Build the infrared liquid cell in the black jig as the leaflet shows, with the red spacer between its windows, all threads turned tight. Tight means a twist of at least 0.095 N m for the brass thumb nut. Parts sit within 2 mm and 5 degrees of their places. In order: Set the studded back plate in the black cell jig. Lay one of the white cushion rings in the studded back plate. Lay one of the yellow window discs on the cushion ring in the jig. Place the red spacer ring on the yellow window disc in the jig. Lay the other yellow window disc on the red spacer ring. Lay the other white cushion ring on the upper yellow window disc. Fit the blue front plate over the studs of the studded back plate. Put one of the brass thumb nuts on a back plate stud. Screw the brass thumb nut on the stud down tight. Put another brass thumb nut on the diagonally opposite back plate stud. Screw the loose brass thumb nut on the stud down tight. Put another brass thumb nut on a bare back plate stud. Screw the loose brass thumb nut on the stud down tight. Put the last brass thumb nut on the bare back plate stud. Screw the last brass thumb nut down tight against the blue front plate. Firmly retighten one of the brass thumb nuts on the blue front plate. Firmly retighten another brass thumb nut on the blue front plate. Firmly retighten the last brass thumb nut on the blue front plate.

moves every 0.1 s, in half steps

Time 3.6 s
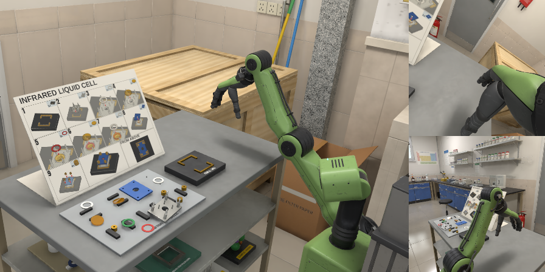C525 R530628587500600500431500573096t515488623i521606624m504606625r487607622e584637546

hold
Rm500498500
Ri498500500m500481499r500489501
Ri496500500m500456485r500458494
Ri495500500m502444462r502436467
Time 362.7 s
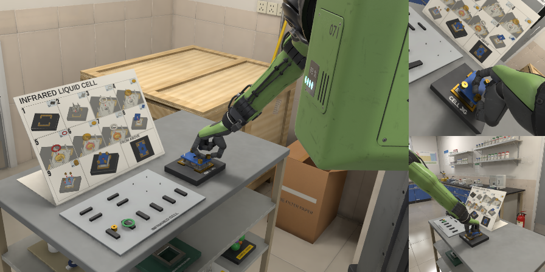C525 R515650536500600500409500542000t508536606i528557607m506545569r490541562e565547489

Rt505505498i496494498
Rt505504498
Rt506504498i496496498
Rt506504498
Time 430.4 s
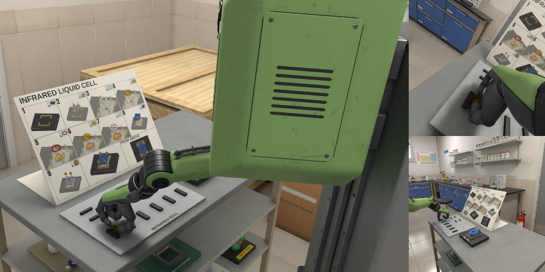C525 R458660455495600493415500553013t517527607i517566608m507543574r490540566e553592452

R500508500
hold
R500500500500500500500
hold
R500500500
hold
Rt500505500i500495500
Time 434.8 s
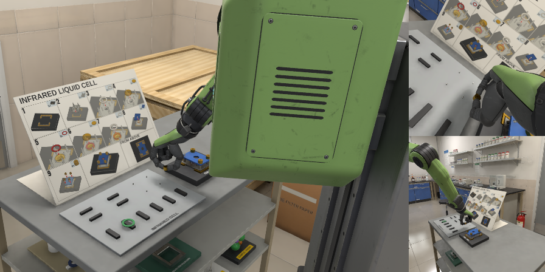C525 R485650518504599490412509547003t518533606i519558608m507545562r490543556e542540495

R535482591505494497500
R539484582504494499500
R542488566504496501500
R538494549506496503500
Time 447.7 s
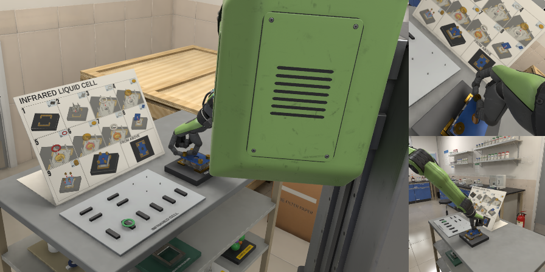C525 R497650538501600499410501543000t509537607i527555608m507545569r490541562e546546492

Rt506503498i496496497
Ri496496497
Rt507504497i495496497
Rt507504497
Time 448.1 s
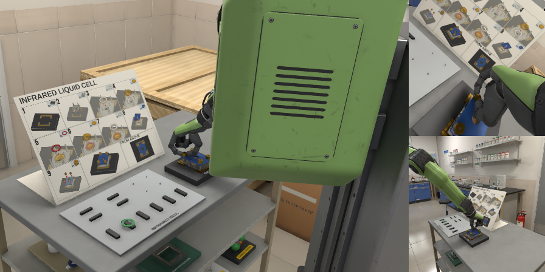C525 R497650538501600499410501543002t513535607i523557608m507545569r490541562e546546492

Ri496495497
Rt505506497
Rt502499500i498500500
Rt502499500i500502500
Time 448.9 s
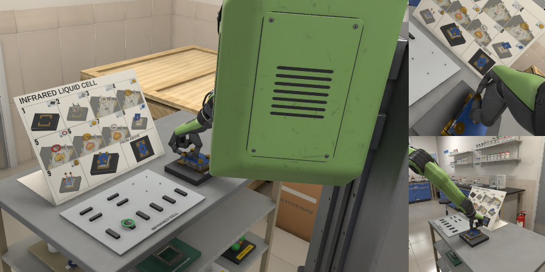C525 R497650538501600499410501543008t517531606i520563608m507545569r490541562e546546492

Rt489502500i509496500
Rt492503500i505495500
Rt498505499i500494499
Rt504507499i497493498
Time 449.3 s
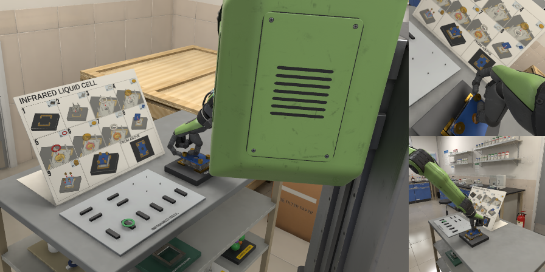C525 R497650538501600499410501543002t506534606i528558608m507545569r490541562e546546492

Rt506508499i496492498
Rt505504499i496495498
Rt505504499
Rt506503498
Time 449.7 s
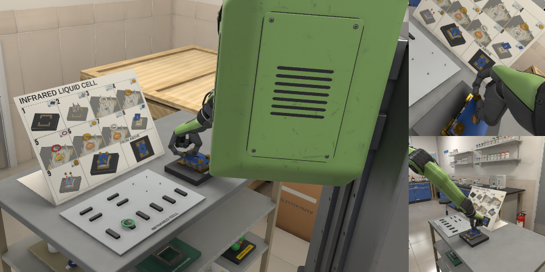C525 R497650538501600499410501543000t509537607i526556608m507545569r490541562e546546492

Rt506504498i496496497
Rt507504497i496496497
Rt507504497i496496497
Rt507505497i497495497
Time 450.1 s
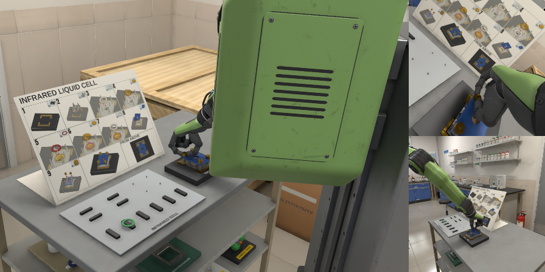C525 R497650538501600499410501543002t514534607i522558608m507545569r490541562e546546492

Ri497494497
hold
Rt502499500i499501500
Rt502498499i500504499
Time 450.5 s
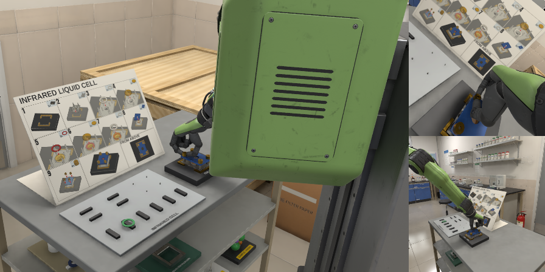C525 R497650538501600499410501543004t517533607i518558608m507545569r490541562e546546492

Rt501498499
Rt498498500i503503500
Rt492500500i507500500
Rt489502500i510497500
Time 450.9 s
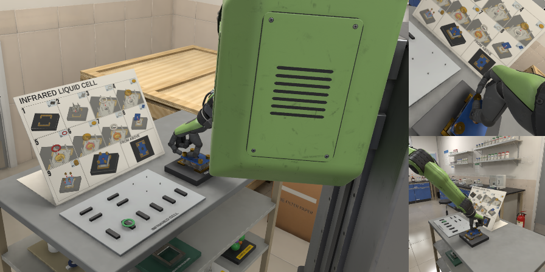C525 R497650538501600499410501543008t515531606i521562608m507545569r490541562e546546492

Rt490503500
Rt496504500i503495500
Rt502506499i498493499
Rt506508499i496492498
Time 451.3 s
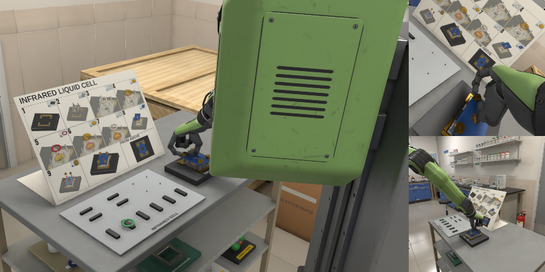C525 R497650538501600499410501543000t507535606i528557608m507545569r490541562e546546492

Rt506505499i496494498
Ri496495498
Rt505503498
Rt506503498i496496497
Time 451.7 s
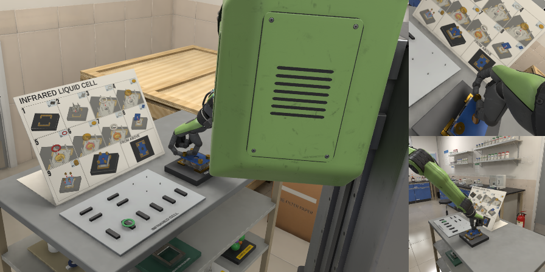C525 R497650538501600499410501543000t510536607i526556608m507545569r490541562e546546492

Ri496496497
Rt507504498i496496497
Rt507505497i496495497
Ri496495497
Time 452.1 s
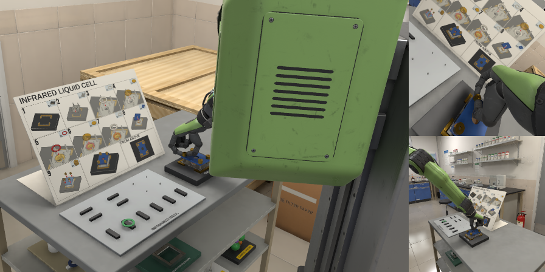C525 R497650538501600499410501543002t514534607i522558609m507545569r490541562e546546492

Rt505506497
Rt502499499i498500499
Rt502498499i499503499
Rt502497499i500504499
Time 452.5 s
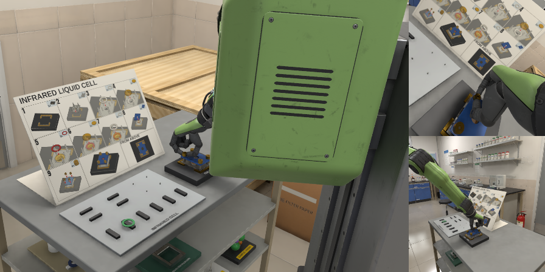C525 R497650538501600499410501543005t517533606i518560608m507545569r490541562e546546492

Rt500498500i502503500
Rt495500500i506501500
R500500500t490502500i509498500
Rt489503500i509496500
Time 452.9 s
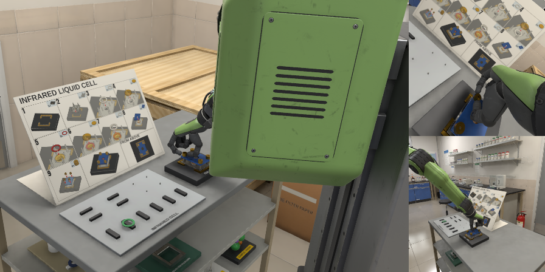C525 R497650538501600499410501543007t513531606i524562608m507545569r490541562e546546492

Rt493503500i504495500
Rt500505500i500494499
Rt504507499i496493498
Rt506508498i496493497
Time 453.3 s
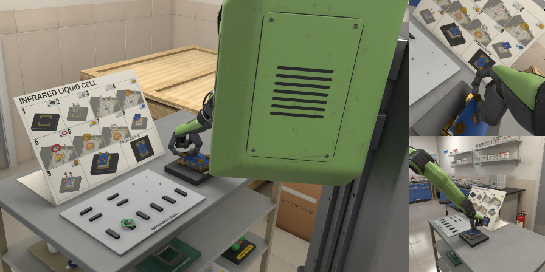C525 R497650538501600499410501543000t508536606i527556608m507545569r490541562e546546492

Rt505504499i496495498
hold
Rt506503498i496495497
Ri496495497
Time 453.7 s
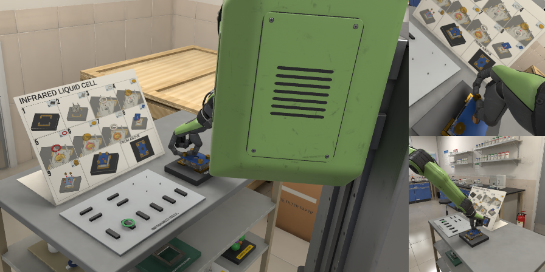C525 R497650538501600499410501543000t510536607i526556608m507545569r490541562e546546492

Rt506504498i495496497
Rt507504497
Rt507505497i496495497
hold
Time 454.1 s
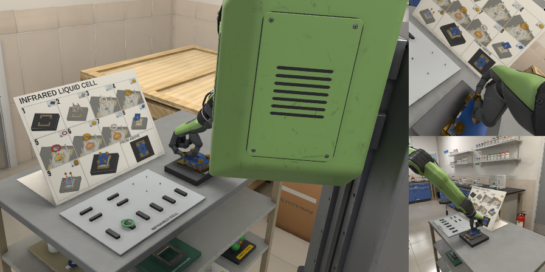C525 R497650538501600499410501543002t515534607i520558609m507545569r490541562e546546492

Rt505506497
Rt502499500i499502500
Rt502497499i500505499
Rt500497499
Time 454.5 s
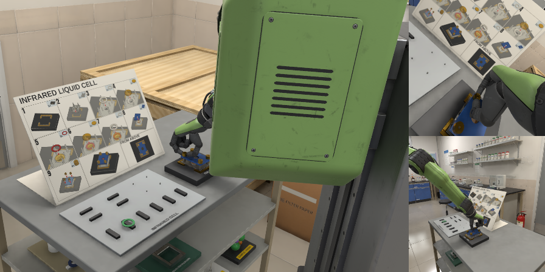C525 R497650538501600499410501543005t518533607i518560608m507545569r490541562e546546492

Rt496498500i504502500
Rt491501500i508499500
Rt489502500i510496500
Rt492503500i507495500
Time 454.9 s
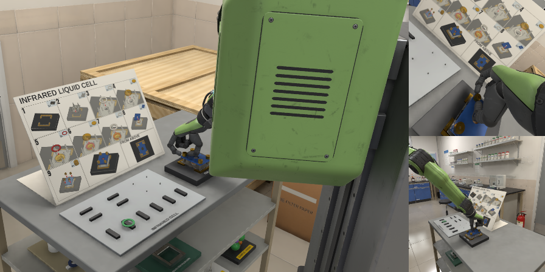C525 R497650538501600499410501543006t510532606i526561608m507545569r490541562e546546492

Rt498504500i502495499
Rt503507499i497493498
Rt505508499i495492498
Rt505505499
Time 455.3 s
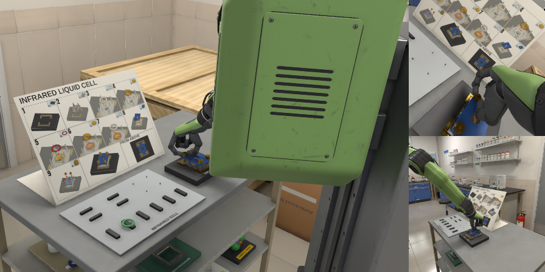C525 R497650538501600499410501543000t509537606i527555608m507545569r490541562e546546492

Rt505504499i496495498
hold
Rt506504498i496496497
Rt507504497i496496496
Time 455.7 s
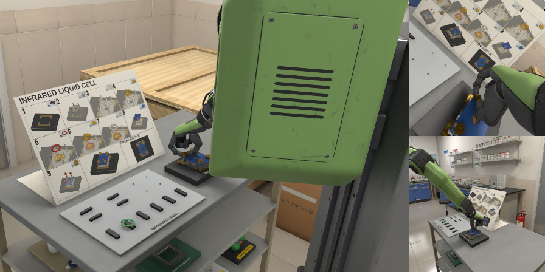C525 R497650538501600499410501543000t510536607i525556609m507545569r490541562e546546492

Rt507504497i495496497
Rt507505497
Rt506505497i497494497
Rt505506497i499494497
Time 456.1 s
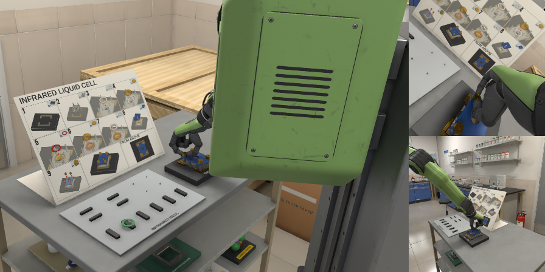C525 R497650538501600499410501543003t516534607i519558608m507545569r490541562e546546492

Rt502499500i499500500
Rt502498500i500503500
Rt501497499i500504499
Rt498498499i502503499
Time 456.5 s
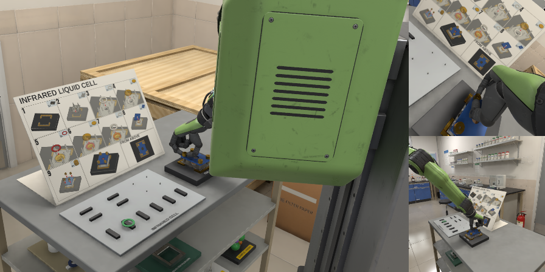C525 R497650538501600499410501543006t519532607i518561608m507545569r490541562e546546492

Rt493500500i506501500
Rt489502500i509498500
Rt490503500i509496500
Rt495504500i504495500
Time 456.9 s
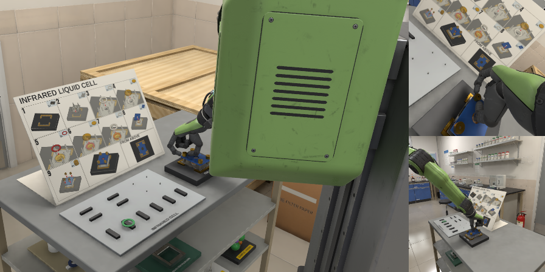C525 R497650538501600499410501543005t508533606i527560608m507545569r490541562e546546492

Rt501505500i499494499
Rt505507499i496492498
Rt506506499i496493498
Ri496495498
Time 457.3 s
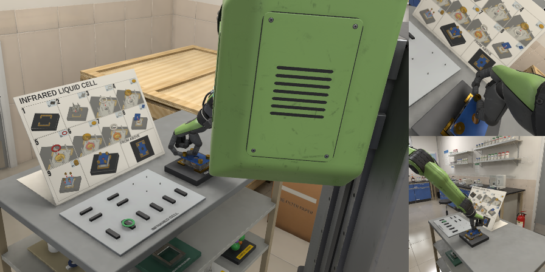C525 R497650538501600499410501543000t509537607i527555608m507545569r490541562e546546492

Rt505504498
Rt506504498i496495497
Ri496495496
Rt507504497i496495496
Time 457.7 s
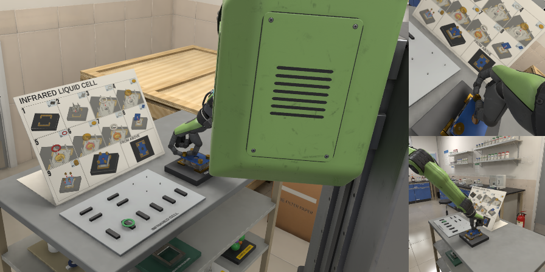C525 R497650538501600499410501543001t511535607i525557609m507545569r490541562e546546492

Rt507505497i496495497
Rt506505497i496495497
Rt505505497
Rt502499499i497500499
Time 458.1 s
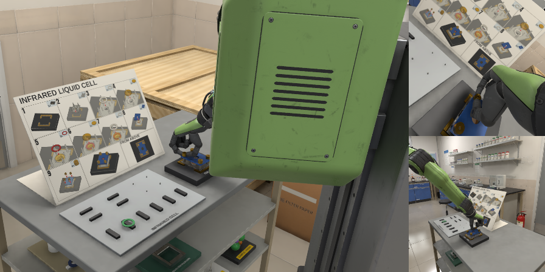C525 R497650538501600499410501543003t517534607i519558609m507545569r490541562e546546492

Ri499502499
Rt501497499i499504499
Rt500498500i501504500
Rt496499500i505502500
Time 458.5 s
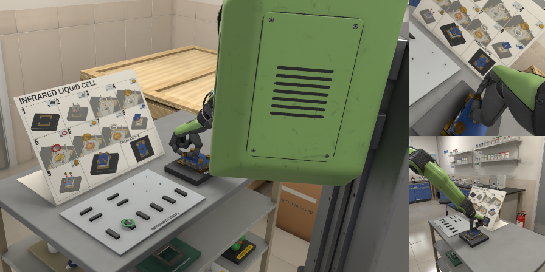C525 R497650538501600499410501543007t518531606i518562608m507545569r490541562e546546492

Rt491501500i509499500
Rt489502500i510496500
Rt492503500i506495500
Rt498505500i500494499
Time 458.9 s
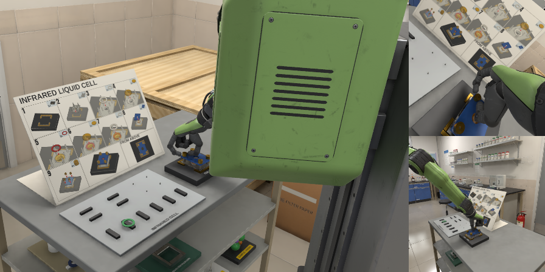C525 R497650538501600499410501543004t507533606i529559608m507545569r490541562e546546492

Rt503507499i496493498
Rt506508498i495492497
Rt505505499i496495498
Rt505504499
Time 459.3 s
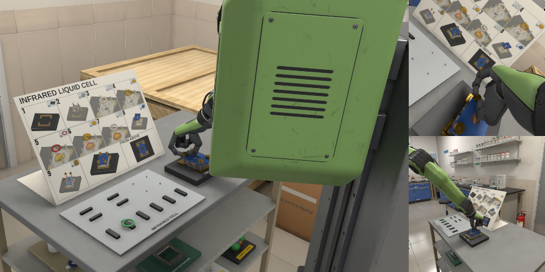C525 R497650538501600499410501543000t509537607i526556608m507545569r490541562e546546492

Rt506503498
Rt506503498i496495497
Rt507504497i496496497
Rt507504497i496496497
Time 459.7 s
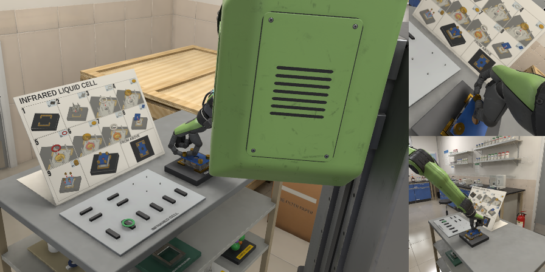C525 R497650538501600499410501543002t512535607i523557609m507545569r490541562e546546492

Ri497495497
Rt505506497
Rt504506497
Rt502499500i498501500
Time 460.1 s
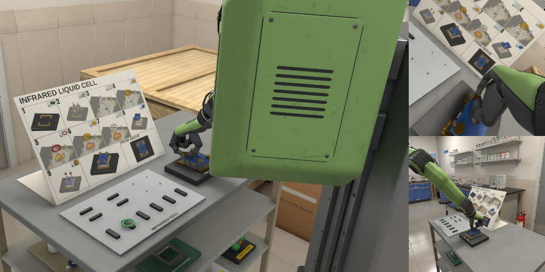C525 R497650538501600499410501543003t517534607i520558608m507545569r490541562e546546492

Rt502498499i498504499
Rt501497499i499505499
Rt497498500i503503500
Rt492500500i507500500
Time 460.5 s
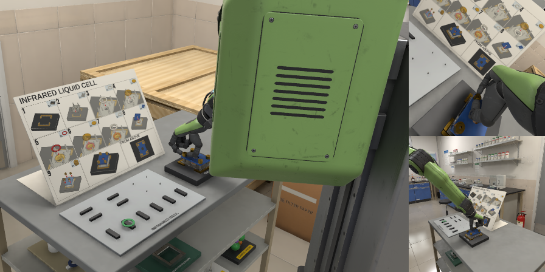C525 R497650538501600499410501543008t518531606i519563608m507545569r490541562e546546492

Rt489502500i510497500
Rt491503500i508496500
Rt496504500i503495500
Rt502506500i498493499
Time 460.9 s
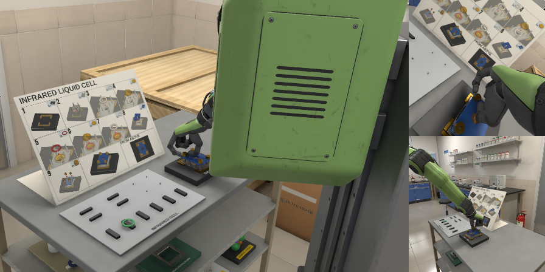C525 R497650538501600499410501543003t507534606i529559608m507545569r490541562e546546492

Rt505508499i495492498
Rt506506499
hold
Rt506503498i497496497
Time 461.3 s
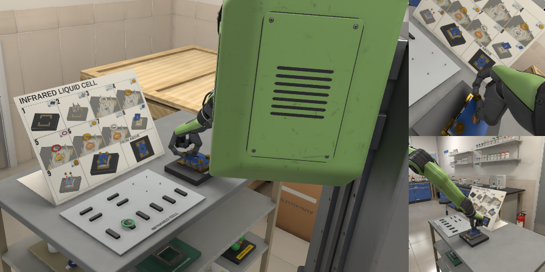C525 R497650538501600499410501543000t509537607i526556609m507545569r490541562e546546492

Ri496496497
Rt507503497
Rt507504497i496496497
Ri496495497
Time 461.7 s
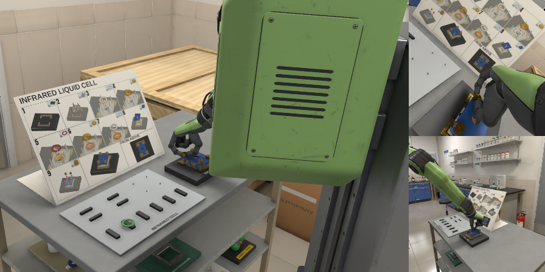C525 R497650538501600499410501543002t513534607i523557609m507545569r490541562e546546492

Rt506505497
Ri498494497
Rt502499500i498500499
Rt502498499i499503499
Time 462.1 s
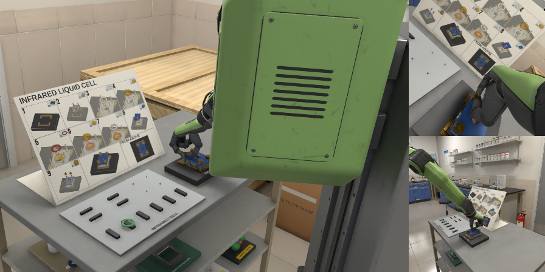C525 R497650538501600499410501543003t517533607i519558609m507545569r490541562e546546492

Rt501497499i499505499
Rt499498500i502504500
Rt494500500i506501500
Rt490502500i509497500
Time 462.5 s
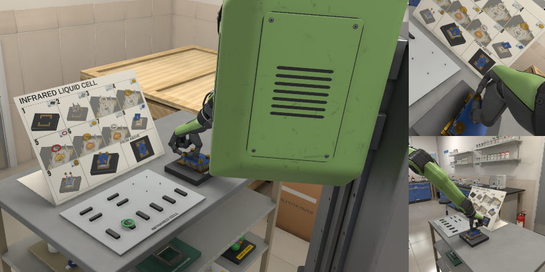C525 R497650538501600499410501543008t516531606i520563608m507545569r490541562e546546492

Rt489503500i508496500
Rt493503500i504495500
Rt500505500i500494499
Rt505507499i497492498
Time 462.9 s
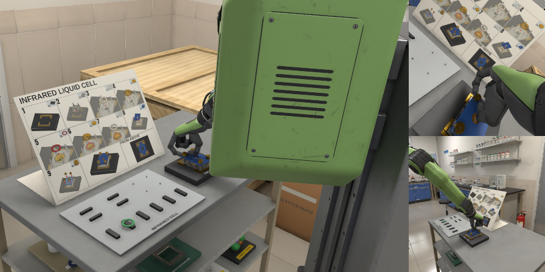C525 R497650538501600499410501543002t507535606i528557608m507545569r490541562e546546492

Rt506508498i496493497
Rt505504499i496495498
hold
Rt506503498i496496497
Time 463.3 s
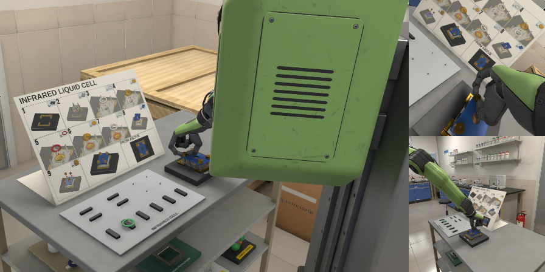C525 R497650538501600499410501543000t510537607i526556608m507545569r490541562e546546492

Rt506504497i496496497
Rt507504497i496496497
Rt507504497i496495497
Rt506505497i496495497
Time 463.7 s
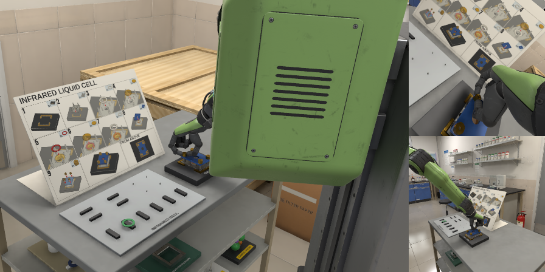C525 R497650538501600499410501543002t514534607i522558609m507545569r490541562e546546492

Rt505506497
Rt504506497
Rt502499500i499502500
Rt502498499i500504499
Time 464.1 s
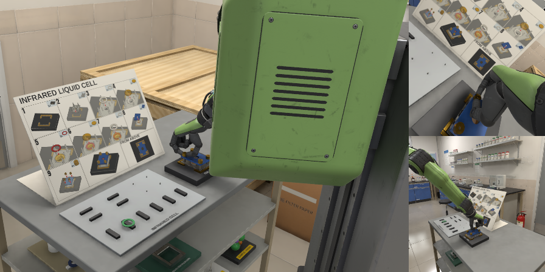C525 R497650538501600499410501543003t518533607i518558608m507545569r490541562e546546492

Rt500498500i500505500
Rt496499500i504502500
Rt491500500i508499500
Rt489502500i510496500
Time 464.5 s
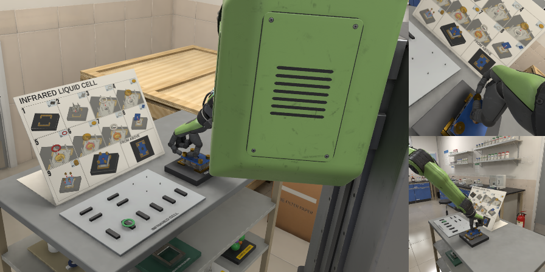C525 R497650538501600499410501543007t514532607i522562608m507545569r490541562e546546492

Rt492503500
Rt497504499i501495499
Rt503506499i497493498
Rt505508498i495492497
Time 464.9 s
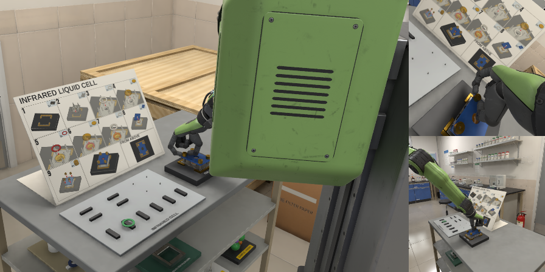C525 R497650538501600499410501543000t508536606i527556607m507545569r490541562e546546492

Rt506505499
Ri497495498
Ri497495498
Rt506503498i496496497
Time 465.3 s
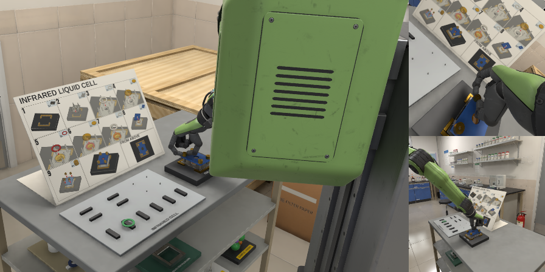C525 R497650538501600499410501543000t510536607i526556608m507545569r490541562e546546492

Rt506503498i495496497
Rt507504497i495496497
Rt507505497i496495497
hold
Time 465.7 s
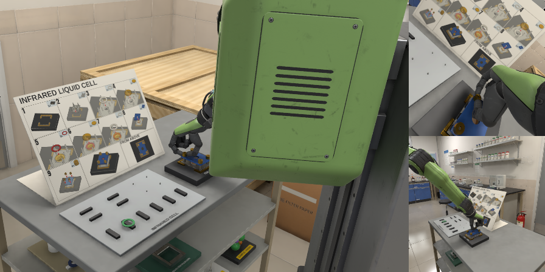C525 R497650538501600499410501543003t515534607i520558608m507545569r490541562e546546492

Rt505506497
Rt502499500i499500500
Rt502498499i499504499
Rt501497499
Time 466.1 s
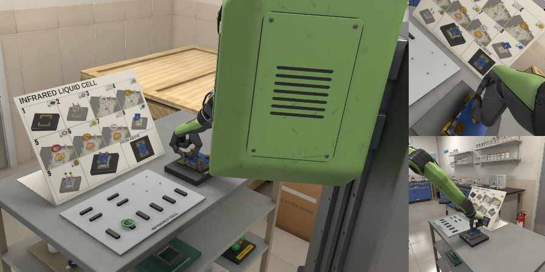C525 R497650538501600499410501543005t518533607i518559608m507545569r490541562e546546492

Rt498498499i502503499
Rt493500500i506500500
Rt490502501i510498501
Rt490503501i508496501
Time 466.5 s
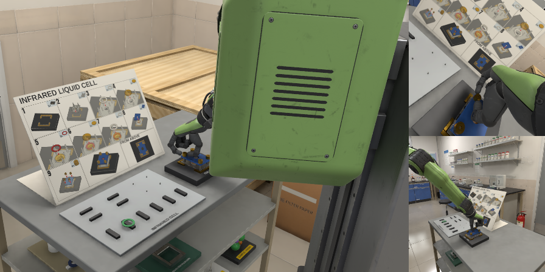C525 R497650538501600499410501543007t512531606i524562608m507545569r490541562e546546492

Rt495504500i504495500
Rt501506499i499494498
Rt505508498i496492497
Rt506506499i496494498
